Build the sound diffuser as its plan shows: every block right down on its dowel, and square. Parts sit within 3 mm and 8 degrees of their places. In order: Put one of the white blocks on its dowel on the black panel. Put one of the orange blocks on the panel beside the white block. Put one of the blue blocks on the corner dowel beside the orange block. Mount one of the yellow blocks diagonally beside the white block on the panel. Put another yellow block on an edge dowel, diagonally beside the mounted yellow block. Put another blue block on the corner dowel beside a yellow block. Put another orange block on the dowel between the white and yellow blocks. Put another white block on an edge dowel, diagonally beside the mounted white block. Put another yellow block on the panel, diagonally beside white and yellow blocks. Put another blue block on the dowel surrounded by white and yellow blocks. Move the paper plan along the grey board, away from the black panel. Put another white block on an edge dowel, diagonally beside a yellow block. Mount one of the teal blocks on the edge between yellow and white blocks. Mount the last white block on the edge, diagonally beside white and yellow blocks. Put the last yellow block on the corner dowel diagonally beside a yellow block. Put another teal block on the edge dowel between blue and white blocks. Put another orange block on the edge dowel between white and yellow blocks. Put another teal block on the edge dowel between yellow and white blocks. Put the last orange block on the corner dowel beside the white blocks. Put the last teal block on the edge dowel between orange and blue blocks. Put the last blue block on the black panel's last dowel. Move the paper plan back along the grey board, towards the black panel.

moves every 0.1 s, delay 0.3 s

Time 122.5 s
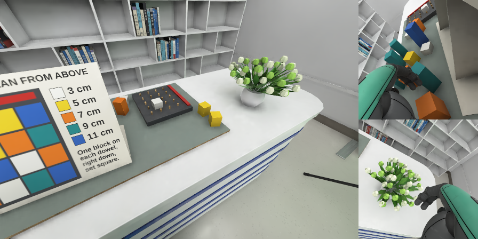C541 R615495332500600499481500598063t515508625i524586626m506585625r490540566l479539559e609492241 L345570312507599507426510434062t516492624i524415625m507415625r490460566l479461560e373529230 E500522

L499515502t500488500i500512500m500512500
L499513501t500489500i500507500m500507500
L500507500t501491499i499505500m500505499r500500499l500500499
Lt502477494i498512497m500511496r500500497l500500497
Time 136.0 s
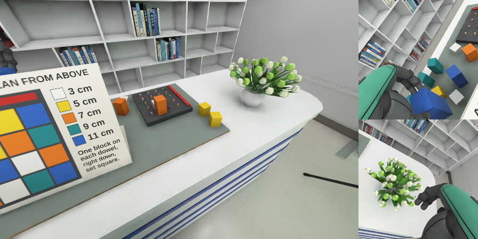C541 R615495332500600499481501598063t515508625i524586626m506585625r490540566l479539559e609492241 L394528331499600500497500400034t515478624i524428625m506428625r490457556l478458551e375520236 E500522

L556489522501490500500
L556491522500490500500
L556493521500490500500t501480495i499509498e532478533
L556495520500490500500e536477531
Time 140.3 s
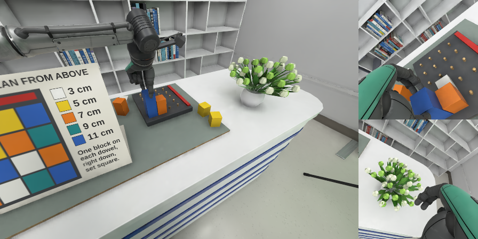C541 R615495332500600499481501598063t515508625i524586626m506585625r490540566l479539559e609492241 L472559355500600500548500412042t515482624i524424625m506424625r490457556l478458551e417511279 E500522

L477448509500506500500r500501503e494483490
L471452507500508500500m500499500r500500502l500500502e490488490
L464456502500510500500r500500502e481491486
L457464495500511500500r500500502e473495482
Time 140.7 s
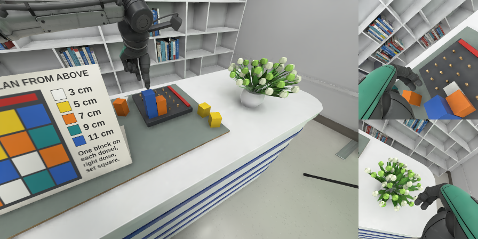C541 R615495333500600499481501598063t515508625i524586626m506585625r490540566l479539559e609492241 L466542358499600500543500410062t515492624i524415625m506415625r490459562l478460556e415506276 E500522

L451473489500513500500r500500502l501500502e463500475
L448484483500515499500
L446497480500516500500
L447507478500517500500r500501501l500501501
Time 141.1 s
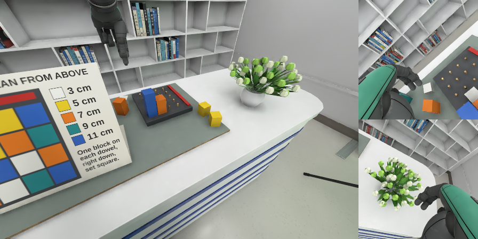C541 R615495332500600499481501598063t515508625i524586626m506585625r490540566l479539559e609492241 L450527357499600500529500404062t515492624i524415625m506414625r490459565l478460558e405504269 E500522

L449515477500517500500
L450519476500517499500
L451521476500516500500e470522463
L451521476500516500500e475519463
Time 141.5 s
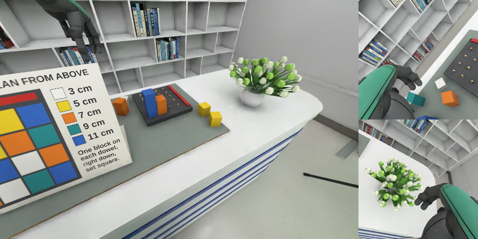C541 R615495333500600499481501598063t515508625i524586626m506585625r490540566l479539559e609492241 L431527350500600500509500400062t515492624i524415625m506414625r490460566l479461560e388512256 E500522

L451520475499516500500
L451520475499516500500
L450519474500516500500
L450518474500516500500
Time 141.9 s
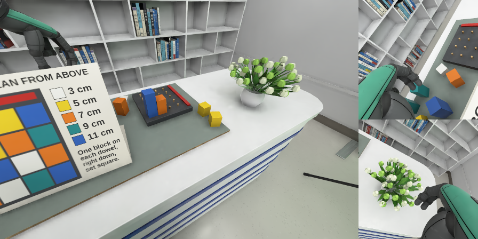C541 R615495332500600499481501598063t515508625i524586626m506585625r490540566l479539559e609492241 L411535341500600501486501401062t515492624i524415625m506414625r490460566l478461560e377520241 E500522

L450517474500515500500
L451517475499515500500
L451517474500516500500
L451518474500516500500
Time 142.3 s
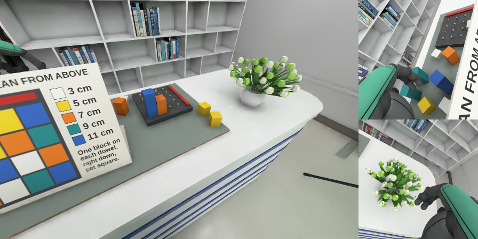C541 R615495332500600499481501598063t515508625i524586626m506585625r490540566l479539559e609492241 L391543330500600500465500406062t515492624i524415625m506414625r490460566l478461560e372527229 E500522

L451519473500516500500
L451519474500516500500
L453522474500516500500
L455524474499516501500
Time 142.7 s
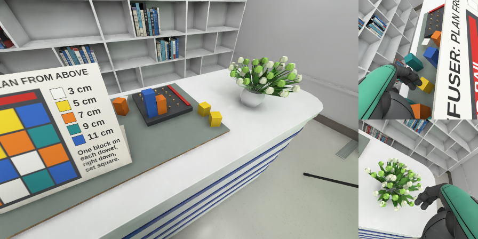C541 R615495332500600499481501598063t515508625i524586626m506585625r490540566l479539559e609492241 L371550320500600501446501416062t515492624i524415625m506414625r490460566l478461560e371530224 E500522

L457527473499515501500
L459530473500514501500
L463531475500513500500
L469530478500511501500
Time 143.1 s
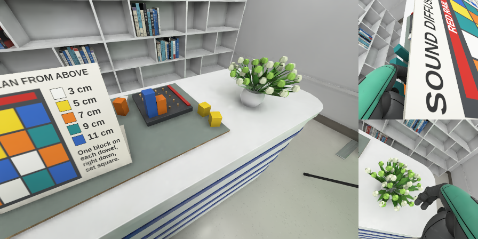C541 R615495332500600499481500598063t515508625i524586626m506585625r490540566l479539559e609492241 L350561308500600500427500432062t515492624i524415625m506414625r490460566l478461560e371531225 E500522

L478525484500508501500
L485520489500506501500
L493511494
hold
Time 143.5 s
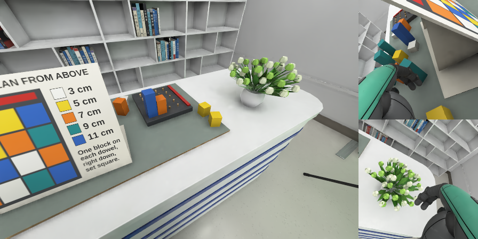C541 R615495332500600499481500598063t515508625i524586626m506585625r490540566l479539559e609492241 L338572300500600501418501443062t515492624i524415625m506414625r490460566l478461560e372531230 E500522

hold
hold
L499506500t500494500i500506500m500506500
L499512501499500500500t500488500i500512500m500511500
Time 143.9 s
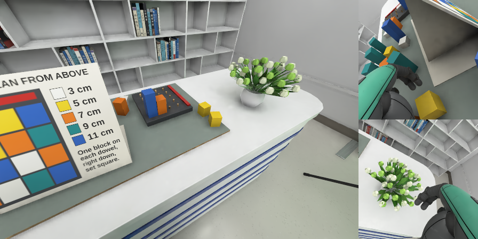C541 R615495332500600499481501598063t515508625i524586626m506585625r490540566l479539559e609492241 L335576298500600500416500446062t515492624i524415625m506414625r490460566l478461560e373532232 E500522

L499515501t500488500i500512500m500512500
L500512500t500489500i500505500m500507500
L500507499t500497500i500505500m500505500
Lt500502500i500501500m500501500
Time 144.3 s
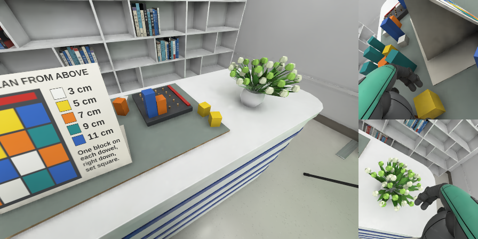C541 R615495332500600499481501598063t515508625i524586626m506585625r490540566l479539559e609492241 L335579298500600500416500446047t515485624i524423625m506422625r490460566l478461560e373533233 E500522

Lt501488497i499508498m500508497r500500499l501499499
L500499501t503470491i498514496m500514495r500500497l501500497
L504491503500498500500t504461486i498519495m499519493
L510479507500496500500t504464487m499517494r500500497l501500497
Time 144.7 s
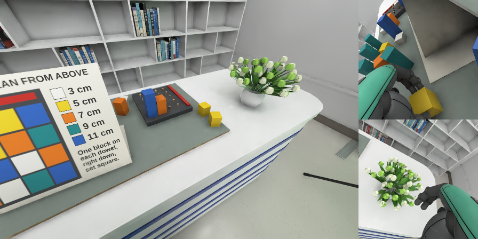C541 R615495332500600499481501598063t515508625i524586626m506585625r490540566l479539559e609492241 L335582298500600500416500446037t515480624i524428625m506428625r490460566l479461560e373533233 E500522

L518468512501493500500i498519495m499518494r500500497l501500497
L525462516500490500500t503469490i498517496m500516495r500500497
L530459520500488500500t502474492i498514497m500514496r500500497l500500498
L533458523500487500500t502478494i499512497m500511496r500500497l500500498
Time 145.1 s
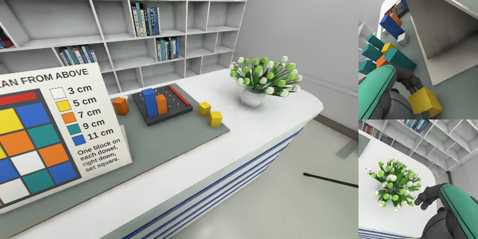C541 R615495332500600499481501598063t515508625i524586626m506585625r490540566l479539559e609492241 L337577300500600499418500443034t515478624i524429625m506429625r490460563l479461556e372532229 E500522

L534460525501486500500t501484496i499509498m499509497l500500498
L536462525500486500500t501488498i499507499m499507498r500499498l500499498
L537464526500487499500t501490498i499505499m499505499
L538466528500487499500r500499499
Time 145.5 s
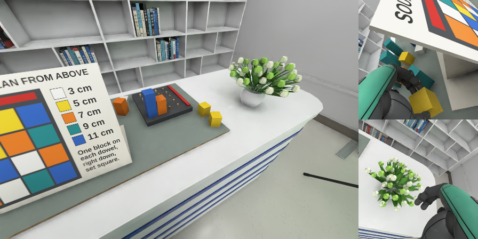C541 R615495332500600499481501598063t515508625i524586626m506585625r490540566l479539559e609492241 L351559310499600500430500428034t515478624i524429625m507429625r490460559l479461553e371531225 E500522

L540469530501487500500t501486497i499507498m500506498r500499499l500499499
L541472530501487500500t501482496i499509498m500509497
L543475531500487500500t501480496i499510498m500510497r499499499l500499499e504491518
L544478531500487500500t501478495i499511498m500511497r499499499e506489521
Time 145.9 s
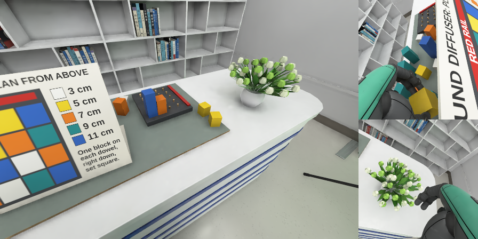C541 R615495332500600499481501598063t515508625i524586626m506585625r490540566l479539559e609492241 L365547319500600500443500418036t515479624i524429625m506429625r490459557l479460552e372529228 E500522

L545481531500486500500l500499500e507489522
L546485530500486500500t502479495r500498499e508490524
L547488531501487500500t502481496i499510498m499510497e511489526
L548491531501487500500t502483496i499509498m499509497e513489527
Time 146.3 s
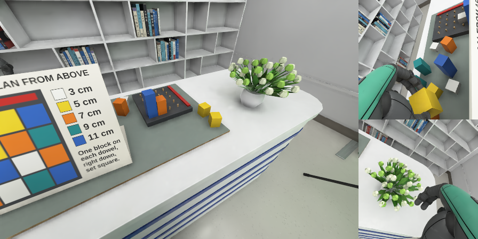C541 R615495333500600500481500598063t515508625i524586626m506585625r490540566l479539559e609492241 L382537332500600500458500409035t514479624i524429625m506429625r490458556l478459551e375525237 E500522

L549494530500487500500t501484496i499508498m500508497e516489529
L550498529500487500500t501485497i499507498m500507498e518489530
L550502529501487500500e519489529
L550505528501487500500t501483497i499508499m499508498e522490529
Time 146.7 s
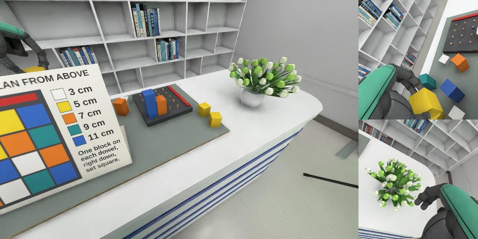C541 R615495333500600499481501598063t515508625i524586626m506585625r490540566l479539559e609492241 L401533344500600500476500403035t515479624i524429625m506429625r490457556l478458551e380521248 E500522

L550508527500486500500t501482496i499509498e526490530
L550511527500486500500t501481496m500509497e529492530
L549515526501487501500t501483496e531493529
L549518525501487501500i500508498m500508497
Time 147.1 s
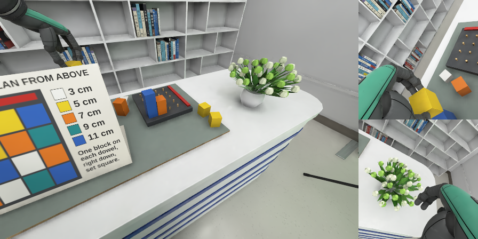C541 R615495333500600499481501598063t515508625i524586626m506585625r490540566l479539559e609492241 L422534356500600500494500400035t515479624i524429625m506429625r490457556l478458551e389516260 E500522

L548520524501487500500t501484496
L548522523500487500500
L547524522500488500500t502483496
L547526521501488500500t502481495i499509498m500509497
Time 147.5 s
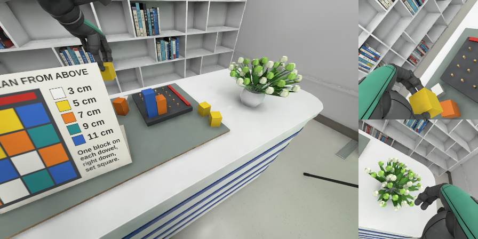C541 R615495332500600499481501598063t515508625i524586626m506585625r490540566l479539559e609492241 L442540366499600500513500401035t514479624i524429625m506429625r490457556l478458551e403514272 E500522

L546528521501488500500t502480495e551504521
L545529520501488500500
L541527519501488501500
L536526516501489501500
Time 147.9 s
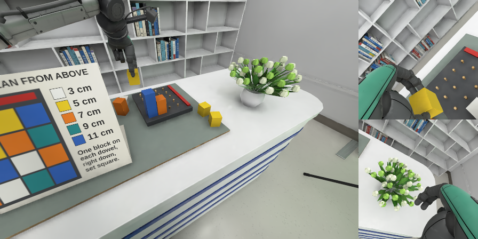C541 R615495332500600499481501598063t515508625i524586626m506585625r490540566l479539559e609492241 L461550375500600500530500405035t514479624i524430625m507429625r490457556l478458551e422516282 E500522

L527522512501492500500
L518517508500495500500
L508510504
hold
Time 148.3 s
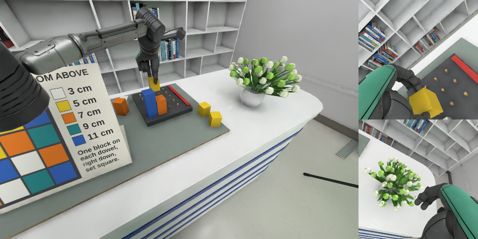C541 R615495333500600499481501598063t515508625i524586626m506585625r490540566l479539559e609492241 L478563382499600500545500411035t514479624i524430625m507429625r490457556l478458551e444521286 E500522

L500500500501500500500
hold
hold
L499501501500498499500
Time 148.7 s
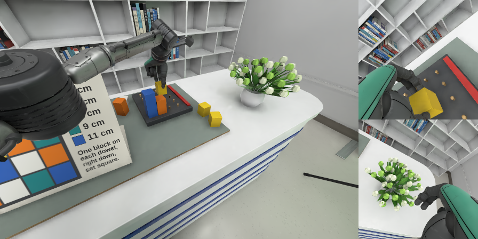C541 R615495333500600499481501598063t515508625i524586626m506585625r490540566l479539559e609492241 L480565383499600499547500412035t514479624i524430625m507429625r490457556l478458551e450523287 E500522

L499505502500496499500
L499512501
L500517500
L499517500
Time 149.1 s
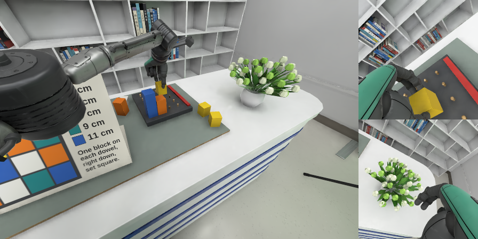C541 R615495333500600499481501598063t515508625i524586626m506585625r490540566l479539559e609492241 L480566384500600500549500413035t514479624i524430625m507429625r490457556l478458551e451524287 E500522

L500515500
L500512500t503480496m499509497
L500511500
hold
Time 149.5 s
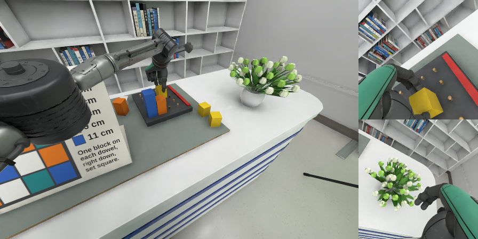C541 R615495333500600499481501598063t515508625i524586626m506585625r490540566l479539559e609492241 L480572384500600500550500414035t514479624i524430625m507429625r490457556l478458551e451527287 E500522

L500502500
hold
Lt502482496
hold
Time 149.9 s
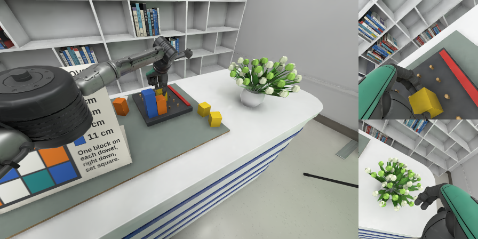C541 R615495333500600500481500598063t515508625i524586626m506585625r490540566l479539559e609492241 L480576384500600500550500414035t515479624i524429625m506429625r490457556l478458551e451528287 E500522

Lt501491498i499504499m500504499
L500500499t500499500i500500501m500501500
Lt500501500i500499500m500499500
L500500500t500502500i500499500m500499500
Lt500502500i500498499m500498500
L500498500t500502500i500497500m500497500
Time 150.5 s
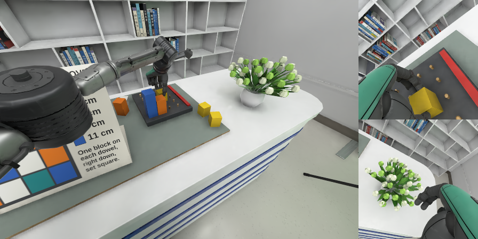C541 R615495333500600499481501598063t515508625i524586626m506585625r490540566l479539559e609492241 L480576384500600500550500414038t515481624i524428626m506427625r490457556l478458551e450528287 E500522

L500494499t500507500i500492500m500492500r500502504l501502502
L500486499t500510500i500489500m500489500r500501503l500501503
L508481496500500499500m500491500r500502507l501502506
L522479490501500497500r500500504l500500504
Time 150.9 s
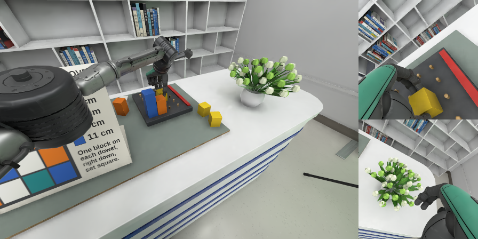C541 R615495332500600499481501598063t515508625i524586626m506585625r490540566l479539559e609492241 L480575384500600500550500414045t515484624i524424625m506424625r490457556l478459551e450528287 E500522

L538484484502499496500i499498500r500500504l500500502e504488497
L547490480503499495500r500500502l500500502
L552497477503499495500r500500502
L553500477504500495500
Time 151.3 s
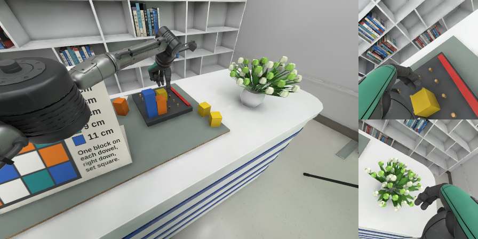C541 R615495333500600499481501598063t515508625i524586626m506585625r490540566l479539559e609492241 L488568381503600502551500414062t515492624i524415625m506415625r490459563l478460557e451524287 E500522

L553502477504500494500r500501501l500500501
L553505477503500494500r500501501
L549509479503499495500
L543515482503499496500r500500501l501501501
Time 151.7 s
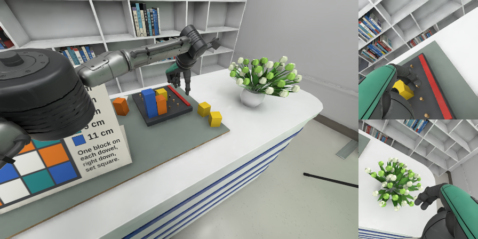C541 R615495333500600499481501598063t515508625i524586626m506585625r490540566l479539559e609492241 L509567372511599507551501414062t515492624i523415625m506415625r490459565l478460558e455523286 E500522

L531518487502500496500r500500501
L518520492
L507514497
L502508499
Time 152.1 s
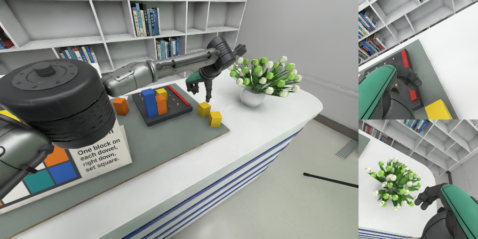C541 R615495333500600499481501598063t515508625i524586626m506585625r490540566l479539559e609492241 L527573364517598511552500415062t515492624i523415625m506415625r490460566l479461560e463527285 E500522

L500501499
hold
hold
L499505500t500496500i500503500m500503500
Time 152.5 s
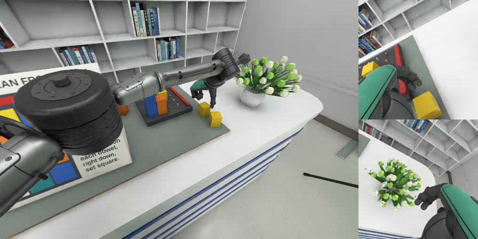C541 R615495332500600499481501598063t515508625i524586626m506585625r490540566l479539559e609492241 L529577363518598511552500414062t515492624i523415625m506415625r490460566l479461560e464529284 E500522

L499511500500499500500t500491500i500509500m500508500
L499514500t500487500i500512500m500512500
L500512500t500488500i500512500m500512500
L500508500t500497500i500502500m500502500
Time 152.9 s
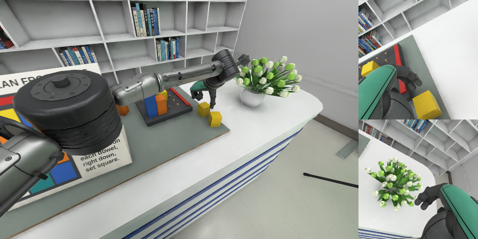C541 R615495333500600499481501598063t515508625i524586626m506585625r490540566l479539559e609492241 L529579363518598511552500415055t515489624i523418625m506418625r490460566l479461560e464530285 E500522

Lt501484497i499508499m500508498r500500498l500500498
Lt503469490i499515496m499515494r500500497
L500498499t504460484i498521494m499520492l501500497e498504500
L500490500t504464486r500500497e499503500
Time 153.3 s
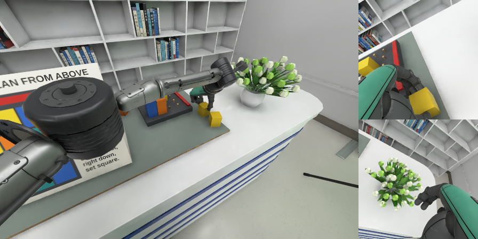C541 R615495333500600499481501598063t515508625i524586626m506585625r490540566l479539559e609492241 L529582364518598511553500415037t515479624i523427625m507426625r490460566l479461559e464531285 E500522

L497481501m499519493r500500497l501499497
L492467504t503469489i499518495m499518494r500500497
L484458506500501500500t502474492i499515497m500515496r500500497l500500498
L472459512t502478494i499513498m500512497r500500497l500500498
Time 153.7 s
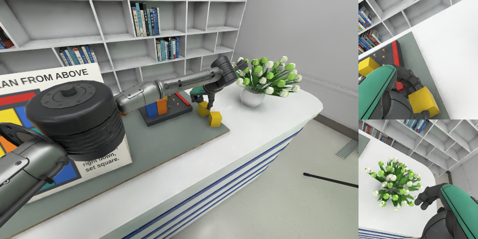C541 R615495332500600499481501598063t515508625i524586626m506585625r490540566l479539559e609492241 L528577364518598511553500415034t515476624i523428625m506428625r490460561l479460555e464532285 E500522

L461467517500502500500t501483496i499510498m500510497l500500498
L453479521t501487497i499508498m499508497r500499497l500499498e468490504
L450488522500502500500t500491498i499506499m500506498e466494503
L452493521t500491498i500505499m500505499l500499499e471497502
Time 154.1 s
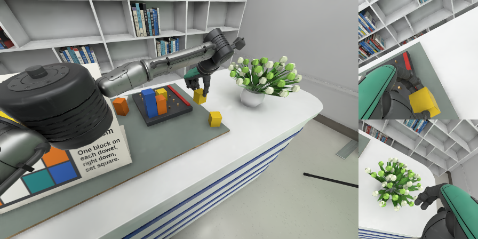C541 R615495332500600500481500598063t515508625i524586626m506585625r490540566l479539559e609492241 L518564368518598511551500414034t515477624i524428626m507428625r490460559l479460553e457526286 E500522

L459495518500502500500t501486497i500507499m500506498r499499499l500499499
L469497513t502480495i499510498m499509497r499498499
L478500509t502478495i499511498m499511497
L489500504t502477494
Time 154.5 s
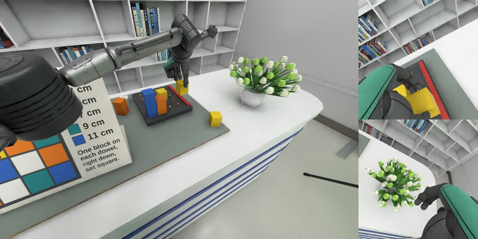C541 R615495332500600499481501598063t515508625i524586626m506585625r490540566l479539559e609492241 L498560378518598510549500413035t515479624i524428625m507428625r490459556l478459551e445524287 E500522

Li499511497m500511497
L500499500t502479495
L500499500
Lt502481495i499510498m499510497
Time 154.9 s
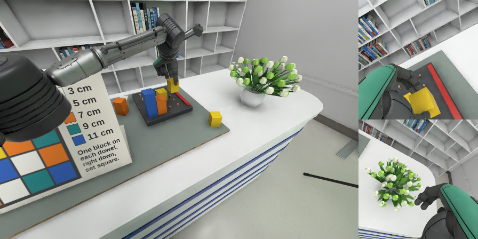C541 R615495332500600499481501598063t515508625i524586626m506585625r490540566l479539559e609492241 L494560379518598510549500413034t515478624i524429625m506428625r490457556l478459551e442524287 E500522

L500501499i499509498m499509497
L500503500t502482496
L499508500
L499515500t502481495
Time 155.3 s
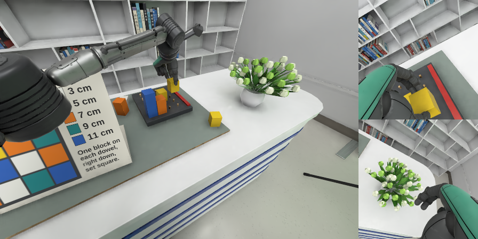C541 R615495332500600499481501598063t515508625i524586626m506585625r490540566l479539559e609492241 L494560379518598510549500413035t515478624i524429625m506429625r490457556l478459551e442524287 E500522

L499521499
L500523499
L500521500
L500517500t501479495i499510498m500510497
